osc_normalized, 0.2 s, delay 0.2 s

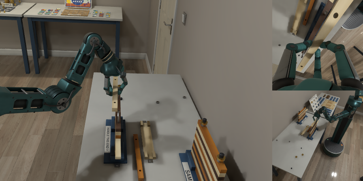R 413 -447 285, 1 -5 -100, -1 100 -5, 20, tips 0 -25 154, 13 7 151, -12 7 151. Base. Camera -572 -462 864, 86 -8 -50, -5 -100 6

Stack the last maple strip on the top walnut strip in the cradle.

[0.000, 0.000, 0.000, 0.000, 0.000, 0.000, 0.94, 0.000, 0.000, 0.000, 0.000, 0.000, 0.000, 0.000, 0.006, 0.006, 0.000, 0.000, 0.000]
